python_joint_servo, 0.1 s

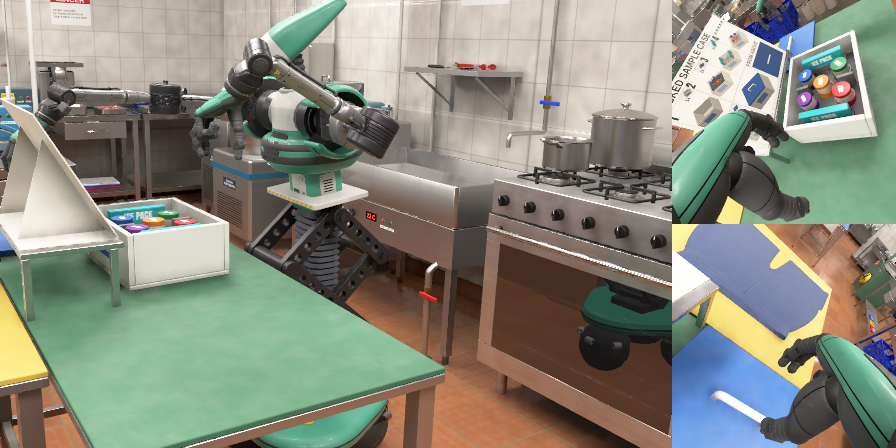R joints 102 35 -91 53 81 -59 21, 726 -272 197, -1 0 -100, 100 2 -1, 64, tips 15 7 124, 24 86 126, 7 86 126, -10 40 66, -22 39 59. L joints 94 76 -56 82 114 -96 -46, 472 408 326, -1 1 -100, -50 87 1, 71, tips 15 -4 125, 23 -90 126, 6 -89 126, -10 -40 66, -21 -39 59. Torso joints 236. Base. Camera 1091 1772 548, -54 -81 -24, -83 55 3
right.servo_j([1.787, 0.612, -1.597, 0.931, 1.407, -1.023, 0.358])
right.gripper.move(0.064)
right.move_thumb(0.015, 0.007, 0.124)
right.move_index(0.024, 0.086, 0.126)
right.move_middle(0.007, 0.086, 0.126)
right.move_ring(-0.010, 0.040, 0.066)
right.move_little(-0.022, 0.039, 0.059)
left.servo_j([1.633, 1.323, -0.980, 1.432, 1.989, -1.674, -0.808])
left.gripper.move(0.071)
left.move_thumb(0.015, -0.004, 0.125)
left.move_index(0.023, -0.090, 0.126)
left.move_middle(0.006, -0.089, 0.126)
left.move_ring(-0.010, -0.040, 0.066)
left.move_little(-0.021, -0.039, 0.059)
torso.move(0.236)
base.move(0.000, 0.000, 0.000)

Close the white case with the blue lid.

right.servo_j([1.714, 0.618, -1.639, 0.938, 1.388, -0.922, 0.391])
right.move_little(-0.021, 0.039, 0.059)
left.servo_j([1.632, 1.324, -0.980, 1.432, 1.990, -1.673, -0.809])
left.move_thumb(0.015, -0.003, 0.125)
left.move_little(-0.022, -0.040, 0.059)
